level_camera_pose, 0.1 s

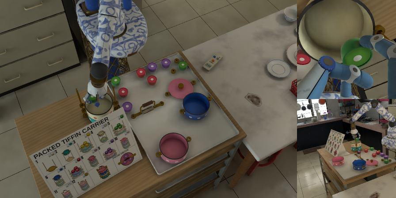R -258 1267 836, -20 98 10, -87 -22 44, 48, tips 0 29 102, 30 15 147, -31 16 147. Base. Camera 1419, -1 84 55, 100 1 0
R436817459480598510413478544048t500500500i500500500m500500500 B500500500

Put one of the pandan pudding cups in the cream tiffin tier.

R436818459480598510413478543033t500500499i482499495m519498495
